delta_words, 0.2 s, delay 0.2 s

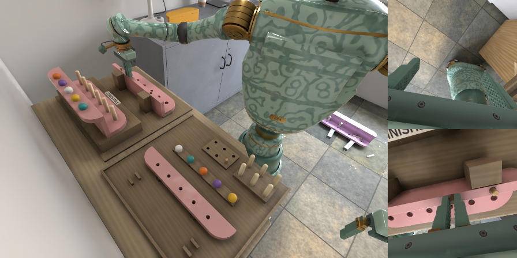R -280 527 825, -1 100 0, -70 -1 72, 8. L 455 527 120, 0 100 0, -91 0 42, 110. Base. Camera 638, 3 74 68, 100 -5 0

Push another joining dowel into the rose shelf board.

R down 2 tipright 1 open 10 L left 2 tipaway 0 B500500500
